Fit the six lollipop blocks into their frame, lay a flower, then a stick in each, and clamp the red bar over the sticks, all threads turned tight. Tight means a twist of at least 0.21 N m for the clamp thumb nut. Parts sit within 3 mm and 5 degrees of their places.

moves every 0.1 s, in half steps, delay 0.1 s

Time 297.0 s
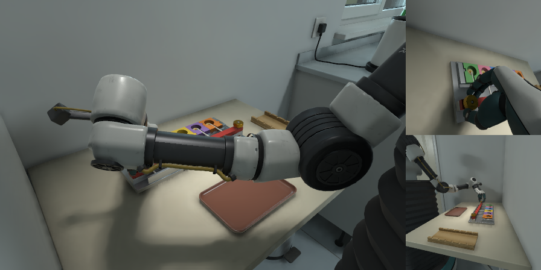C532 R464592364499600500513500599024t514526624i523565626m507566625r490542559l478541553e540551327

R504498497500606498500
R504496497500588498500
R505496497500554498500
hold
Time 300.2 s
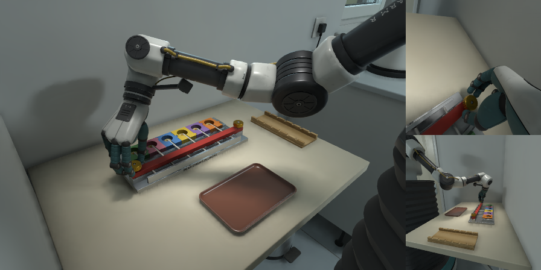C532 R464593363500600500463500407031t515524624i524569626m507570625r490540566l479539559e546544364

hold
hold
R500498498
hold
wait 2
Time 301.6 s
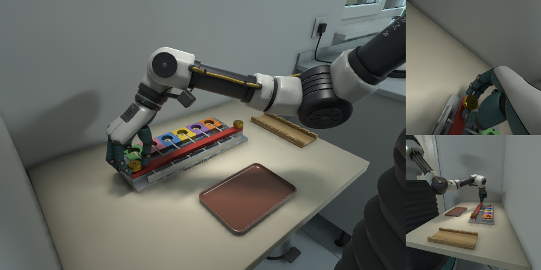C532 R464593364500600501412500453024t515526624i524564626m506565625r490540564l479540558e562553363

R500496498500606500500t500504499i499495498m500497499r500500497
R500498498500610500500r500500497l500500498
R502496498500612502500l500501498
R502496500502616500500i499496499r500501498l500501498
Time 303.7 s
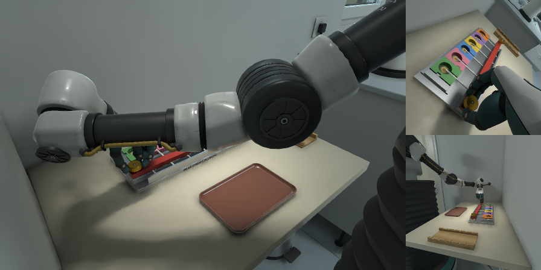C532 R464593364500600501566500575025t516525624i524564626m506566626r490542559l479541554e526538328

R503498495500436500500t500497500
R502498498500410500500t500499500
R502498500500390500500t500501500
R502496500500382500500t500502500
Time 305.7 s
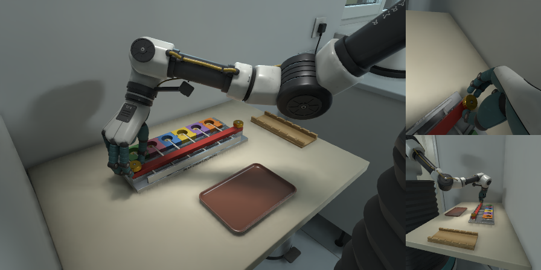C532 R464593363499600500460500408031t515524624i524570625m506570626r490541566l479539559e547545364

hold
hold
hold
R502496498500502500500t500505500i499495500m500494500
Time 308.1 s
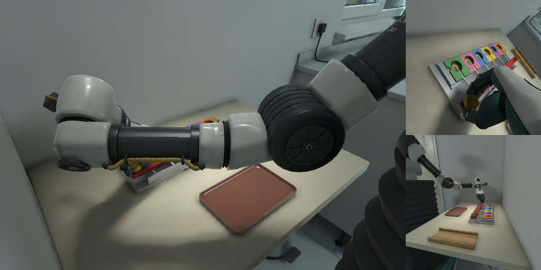C532 R464593364499600500555500583024t514526625i524565625m506565626r490542559l478541554e529541327

R502494498500540498500
hold
hold
hold
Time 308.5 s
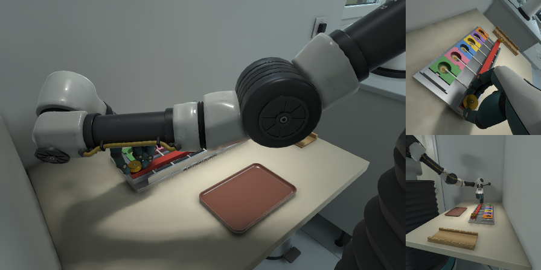C532 R464593364500600501569500573024t515526625i524565625m506565626r490542559l478541554e525536328

R502496498500498500500t502504499i499498500m500497499
R502496498500490500500t500501500i500499500m500499500
R502496498500468500500t500498500i500501500m500502500
R502496498500442500500t500496500i500504500m500504500
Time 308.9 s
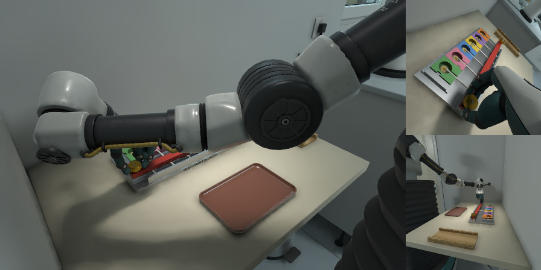C532 R464593364500600501562500579026t515526625i524566625m506566626r490542559l478541554e527539328

R502498498500412500500
R502498498500392500500i500502500m500502500
R504498497500382500500m500502500r500500501l500500501
R504496497502380500500t500501500r500500503l500499503
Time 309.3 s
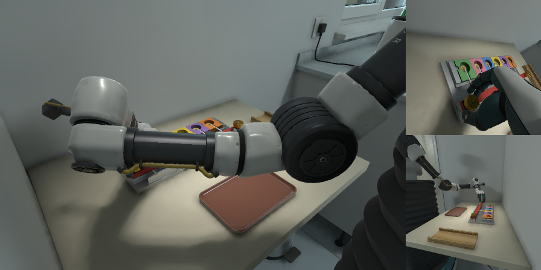C532 R464593364500600499496501600032t514522625i524569625m506570626r490542559l478541554e544553327

R502496500502382500500i500501500m500500499r500500503l500499504
R502496500502380500500r499500503l501498503
R502498498500380500500r500500502l501499503
R502498498500382500500r500500502
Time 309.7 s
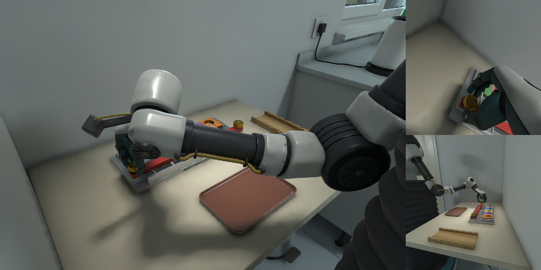C532 R464593364501600501423500563032t515523625i524570625m506570625r490541563l479539558e561561336

R500496498498384500500r500500502
R502496498498388500500
R501496496498392500500r500499501
R501498496498392500500r500499501
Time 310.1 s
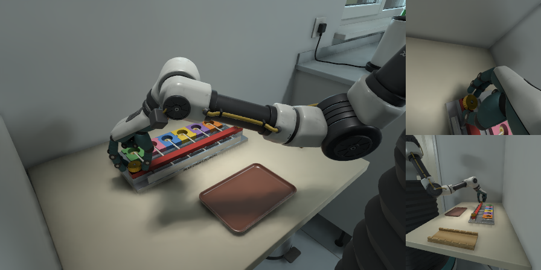C532 R464593364500600501401500489032t515523625i524570625m506570625r490541565l479539560e565557356

R500496498498390498500
R500496500498392498500
R500494500498398498500
R502494498498412498500
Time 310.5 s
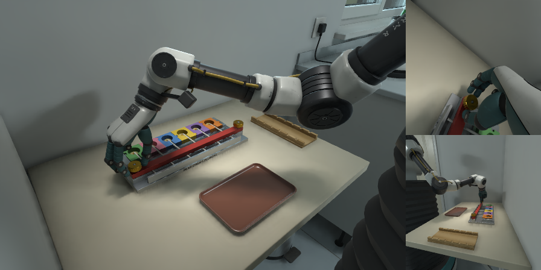C532 R464593364500600501436501424032t515523625i524570625m506570625r490540566l479539560e554549365

R502494498498436500500
R503494495498468500500
R504496497
Rt501501500
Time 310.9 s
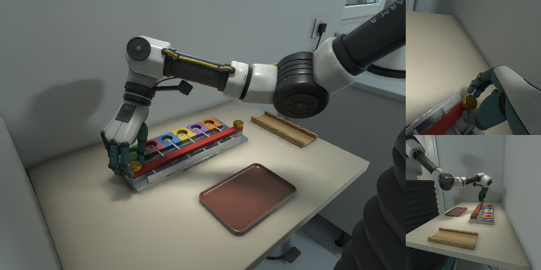C532 R464593363499600500460500408032t514523625i524570625m506570625r490540566l479539560e547545364

hold
R502496500500502500500t500507500i500495500m500495500
R502496500500504500500
R502496500500516500500t500501499i500494500m500495500
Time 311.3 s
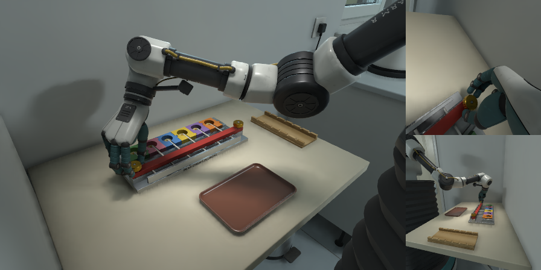C532 R464593364500600500459500409026t515526625i524566626m506566625r490540566l479539560e547545364

R502498498500536500500i500494500m500498500
R504498497502560500500t500504499i500499500m500499500
R504498499502582500500t501510498i499499499m500499499r500500499l500500499
R502496500500598500500t501510499i499499499m500498499r500500497l500500498
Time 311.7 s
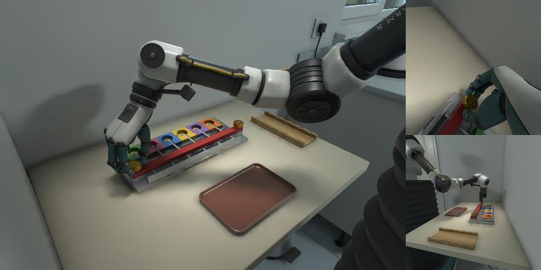C532 R464593364500600501428501431024t514526624i524565626m506566626r490540565l479539559e557550365

R502496498498604502500i499497499m500497499l501500497
R499496496500606502500t501506499i499496499m500496499r500500497
R500496498500608502500r500500497l501500497
R500496498500610500500
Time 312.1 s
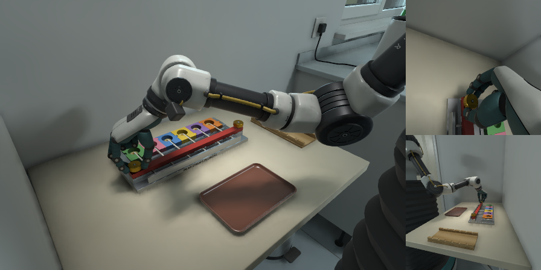C532 R464593364500600500400500498023t514527625i524565626m506566626r490540562l479539556e566558354

R500498498500612500500
R500498498502618500500r500501498l500501499
R500498500502622498500
R500496500502624498500
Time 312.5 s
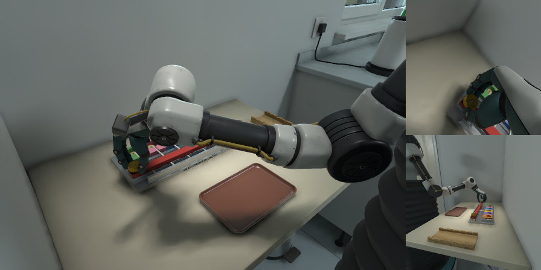C532 R464593364499600499431500572023t515527625i524565626m506566626r490541559l479540554e559560335

R500496500502622498500
R502496498502620500500
R502496498500622500500
R502496500500622500500
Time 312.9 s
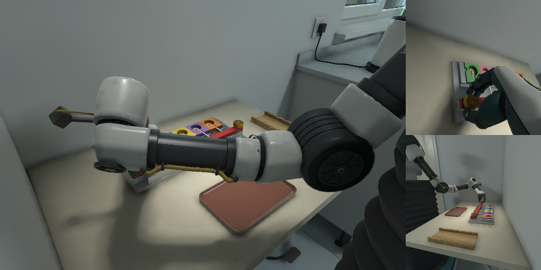C532 R464593364499600500509500600023t514527625i524565625m506566625r490541559l479540554e541551327

R502496500500610500500
R504496499500590500500
R504494499500558500500
R504494497500526498500
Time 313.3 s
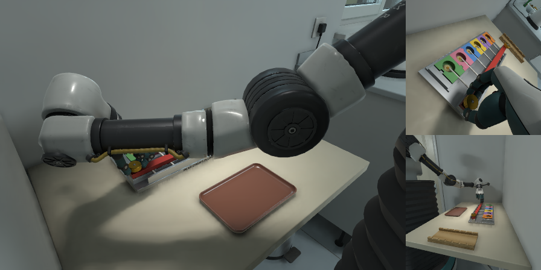C532 R464593364499600501567500574024t514527625i524565625m506566625r490541559l479540554e526537328

Rt503507499l500501499
hold
hold
hold
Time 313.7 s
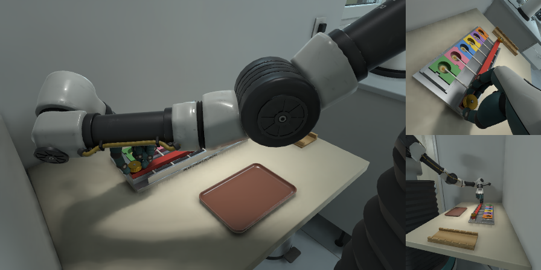C532 R464593364500600500569499573024t516527625i524565626m506565625r490541559l479541553e525536328

R502496500500498502500t500505499i500497499m500498499
R502496500500490502500t500501500i500499500m500499500
R502496500500468500500t500499500i500501500m500501500
R502496498500442500500t500497500i500504500m500504500
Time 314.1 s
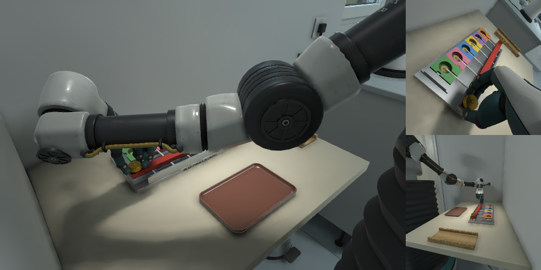C532 R464593364500600500562500579025t516526625i524565626m506566626r490541559l479541553e527539328

R502498498500412500500t500496500i500504500m500504500
R502498498500392500500
R504498497502382500500t500499500i500502500r500500502l500499502
R504496497502380500500r500500504l500499504
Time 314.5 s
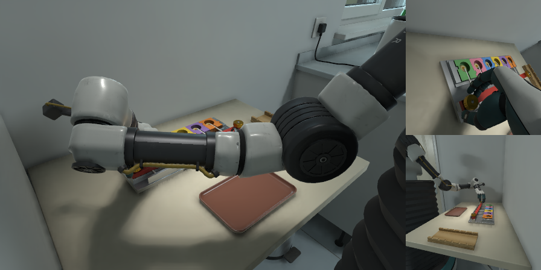C532 R464593364500600500496500600032t515522625i524569626m506570626r490541559l479541554e544553327

R502496500500382500500t500501500l500499504
R500496500500382502500r499501503l500499504
R500498498500380502500r500500502
R502498498500380500500r500500502
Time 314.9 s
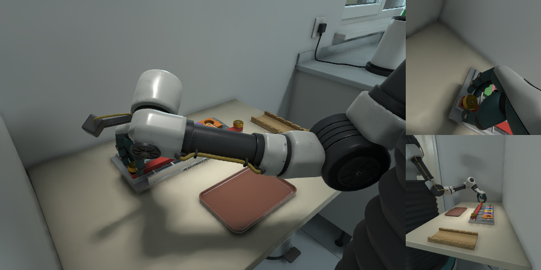C532 R464593364500600500423500563032t516523625i524570626m506570626r490542564l478539559e561561337

R502496498500384500500l501500501
R502496498498388500500r500499501
R501498496498392500500r500499501
R502498498498392500500r500499501
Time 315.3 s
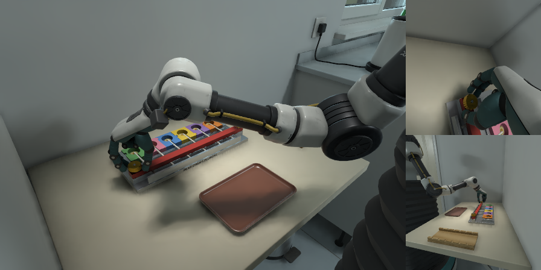C532 R464593364500600501401500488032t516523625i524570626m506570626r490541565l479539560e566557356

R500496498498392498500
R500496500498390498500
R500494498498398498500
R502494498498412500500
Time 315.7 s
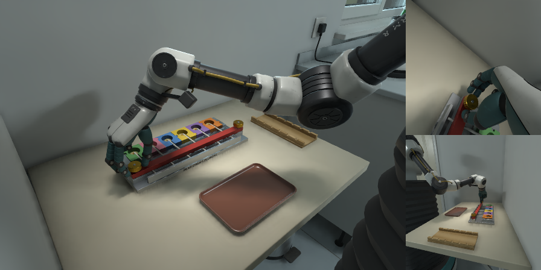C532 R464593364500600501436501423032t516523625i524570626m506570626r490540566l479539560e555549365

R502494498498436500500
R502494498498466500500
hold
hold
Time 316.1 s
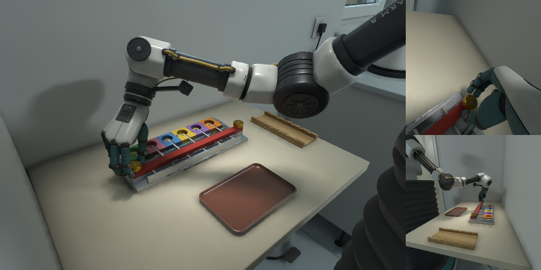C532 R464593363499600500461500408032t516523625i524570626m506570626r490540566l479539560e547544364

hold
hold
R502498498500504498500t499507500i500495500m500494500
R502498498500510500500i500494500
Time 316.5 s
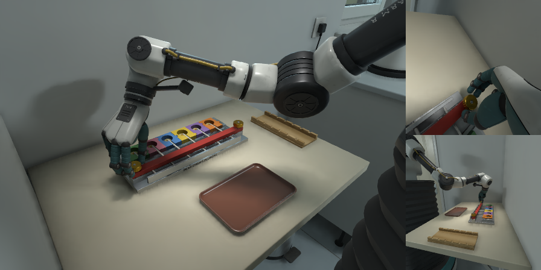C532 R464593364500600500460500408030t515524625i524569626m506569626r490540566l479539560e547544364

R502498498500528500500t500502500i500494500m500494500
R504496497500548500500t500501499i500494500m500499500
R504498497500574500500t501508498i499498499m500497498
R502498500502594500500t501512497m500496498r500500498l500500498
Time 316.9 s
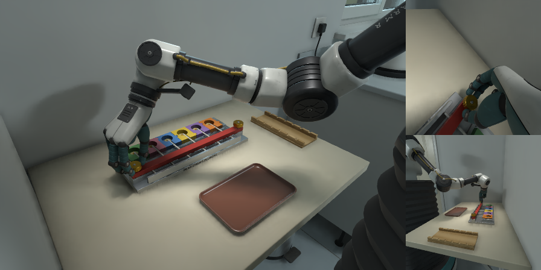C532 R464593364500600500433500426024t514526625i525564626m506565626r490540566l479539560e555549366

R502498498500604500500i499499499r500500497l500500497
R500496498500604502500t501509498i499497499
R499496496500606502500r500500497l501500497
R500496498500608500500t502508499m500495498r500500497
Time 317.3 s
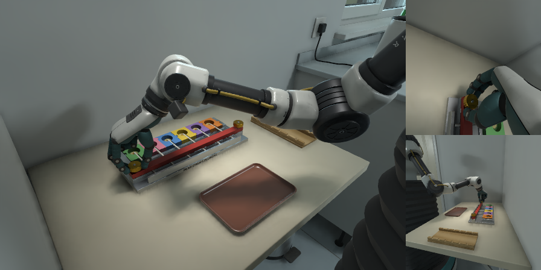C532 R464593364500600500400500490023t514527624i524565625m507566626r490540563l479539557e566557356

R500496498500612500500
R500496498502616500500r500501498l500501499
R500496498502620500500
R500496498502622500500
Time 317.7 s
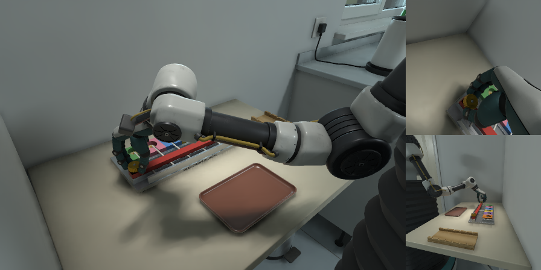C532 R464593364499600500425500566023t515527625i524565625m507566626r491541560l479540554e561561336

R500496498500622500500t501508498r499501499l500501499
R500496498500622498500
R500496498500622498500
R502496498500624498500
